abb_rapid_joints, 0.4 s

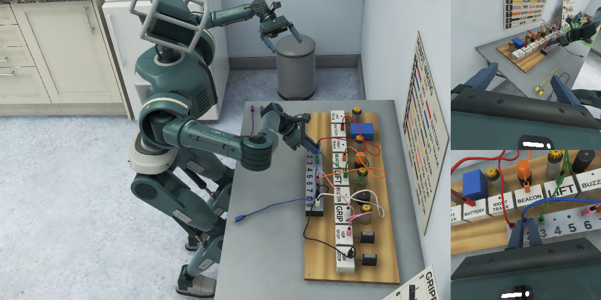R joints 92 28 -109 116 -140 77 -78, 497 -73 81, 67 -1 -74, -1 -100 0, 12. L joints -44 68 54 110 -47 64 -61, 391 377 225, 53 -76 -39, -82 -57 1, 110. Torso joints 309. Base. Camera 474 -1379 1293, -16 72 -67, 99 12 -11
T_ROB_R: MoveAbsJ [92.0,27.9,-109.3,116.2,-140.1,76.9,-78.5], vmax, fine, tool0;
T_ROB_R: g_MoveTo 12.0;
T_ROB_L: MoveAbsJ [-43.8,67.9,54.4,109.8,-46.5,63.7,-60.8], vmax, fine, tool0;
T_ROB_L: g_MoveTo 110.0;
Set_torso [309.0];
Set_base [0.0,0.0,0.0];

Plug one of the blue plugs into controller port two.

T_ROB_R: MoveAbsJ [90.5,27.6,-110.2,115.3,-141.9,76.2,-77.8], vmax, fine, tool0;
T_ROB_R: g_MoveTo 0.0;
